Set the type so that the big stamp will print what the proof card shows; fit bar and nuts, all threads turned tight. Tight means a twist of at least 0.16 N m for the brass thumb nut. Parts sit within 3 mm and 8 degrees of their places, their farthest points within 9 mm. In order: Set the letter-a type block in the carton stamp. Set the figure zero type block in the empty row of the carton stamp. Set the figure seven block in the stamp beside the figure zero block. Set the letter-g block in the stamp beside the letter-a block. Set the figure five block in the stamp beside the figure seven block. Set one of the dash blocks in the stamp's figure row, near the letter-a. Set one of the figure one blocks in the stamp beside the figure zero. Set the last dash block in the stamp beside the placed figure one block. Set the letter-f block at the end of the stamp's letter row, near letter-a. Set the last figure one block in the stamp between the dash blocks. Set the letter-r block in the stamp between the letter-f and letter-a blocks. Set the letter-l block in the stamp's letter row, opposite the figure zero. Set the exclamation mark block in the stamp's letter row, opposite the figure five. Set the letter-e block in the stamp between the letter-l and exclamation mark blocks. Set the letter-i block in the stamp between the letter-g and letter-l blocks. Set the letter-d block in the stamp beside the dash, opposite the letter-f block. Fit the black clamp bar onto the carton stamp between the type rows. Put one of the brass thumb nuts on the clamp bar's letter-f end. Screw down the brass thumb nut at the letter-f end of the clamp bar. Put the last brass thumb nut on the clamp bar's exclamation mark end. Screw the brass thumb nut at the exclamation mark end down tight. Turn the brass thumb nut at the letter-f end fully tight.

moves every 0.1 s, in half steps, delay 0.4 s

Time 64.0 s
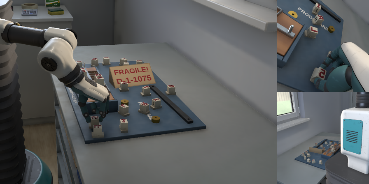C524 R475624484500600500597500523008t515530624i515564625m507544571r490540563l479539557e383562515

R497414505
R492404519m500500497r500501498l500501498
R485414542
R477436571502498499500
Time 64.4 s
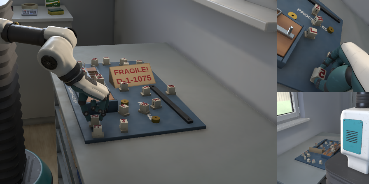C524 R475621484500600500597500523008t515531624i515564625m507544567r490540559l479540554e381560512

R470460598502496499500m500501499r500501499l500501499
R464478615
R463490621500496500500
R463496621500496500500r499501499
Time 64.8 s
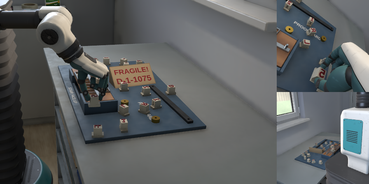C524 R474606487500600499597500523008t515531624i515564625m507544564r490541557l478541552e375556506

R463498621501496502500
R464498620503496500500
R466498618503496500500
R466498621500494500500
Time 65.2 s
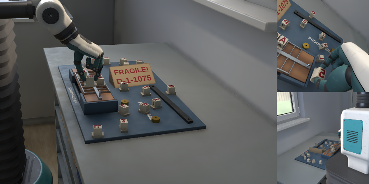C524 R468601508501600499597500525009t515531624i515564625m507545563r490542556l478542551e365552500

R466498621
R468502614500496500500
R470508605501496502500
R476520583
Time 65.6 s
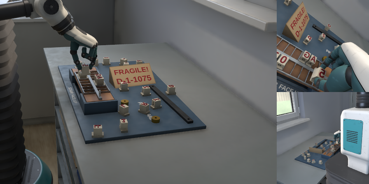C524 R462601531500600500596500527009t515531624i515564625m507545563r489543556l478542551e361561505

R486532550
R493540521
R498538504
R498528501
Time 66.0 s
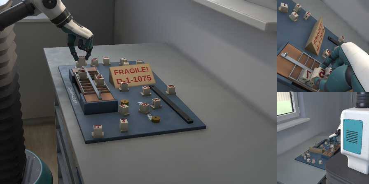C524 R456602554501600500595499530009t515531624i515564625m507545563r489543556l478542551e360583528

R500512503
hold
hold
hold
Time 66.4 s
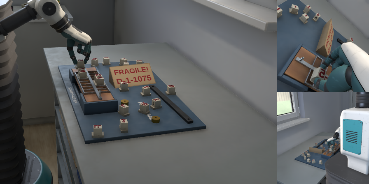C524 R454610560500600500595500531009t515531624i515564625m507545563r489543556l478542551e358590540

hold
hold
R501498502
hold
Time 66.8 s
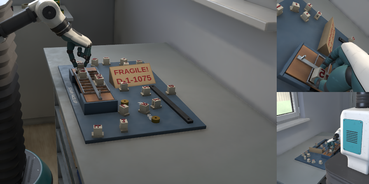C524 R454611560500600500595500531009t515531624i515564625m507545563r489543556l478542551e357590541

R501498502
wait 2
R500498503
R498500501
R498504501
R498508501
R500510503
R500510503t503514496
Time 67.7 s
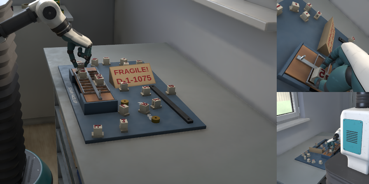C524 R454611560500600500595500531009t515531624i515564625m507545563r489543556l478542551e358590541

R500508503
hold
hold
Rt501512497i501489497
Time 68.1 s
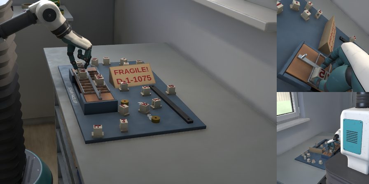C524 R454614560500600500595500531009t515531624i515564625m507545563r489543556l478542551e357590542

R498500501t500505499i500495499
Rt500499500i500501500
Rt500497500i500503500
R498498501t500495500i500504500
R498492501t500489500i500510500m500499504r500500503l501498502
R498478501t500491500i500508500m500500506r500499504l500499503
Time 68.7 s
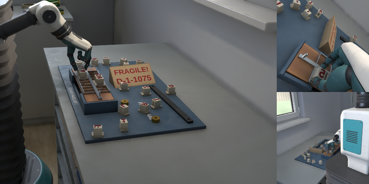C524 R454614560500600500595500531010t516530624i515565625m507545563r489543556l478542551e356590542

R501466504i500505500m499500506r500498507l501498505
R505462509499498498500t499499500m499500506l500499503
R510468520500494500500m500499505r500500504
R524476540500486500500r500500502l500500502
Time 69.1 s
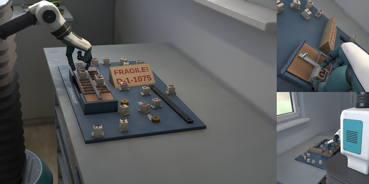C524 R454613560500600500595500531023t516520624i515574625m507544567r490542558l478541553e356590541

R538482562500480500500m500500502r500500502
R552490582500474500500
R557494592498470501500r500500502l501500502
R560496598498468501500
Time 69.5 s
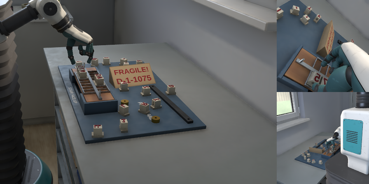C524 R456607563500600500594500535025t515519624i515575625m507543573r490541564l478540556e362590544

R558496597499468498500
R558496597500468497500l500499501
R557496595502468499500
R557496595500468500500
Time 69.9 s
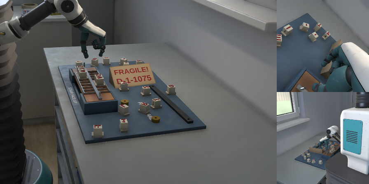C524 R467606580499600500585501552025t515519624i515575625m506544574r490541566l478540559e376591566

R557498595500468500500
R555504592499470498500
R550512586500474497500
R535526561500480497500
